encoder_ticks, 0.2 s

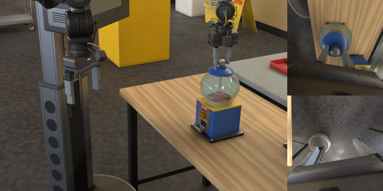R joints -30 118 17 121 -64 12 136, 384 -488 387, 0 0 -100, 0 -100 0, 110. L joints 100 17 -113 86 -71 10 114, 569 156 315, 0 0 -100, 71 70 0, 40. Torso joints 873. Camera 1130 -1421 909, -46 79 -41, 86 50 0
1704,3392,2244,3429,1321,2189,3594,110,3181,2236,767,3028,1241,2166,3349,40,873

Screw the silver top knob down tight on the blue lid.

1705,3392,2244,3429,1320,2190,3594,110,3183,2234,764,3027,1243,2169,3579,0,873
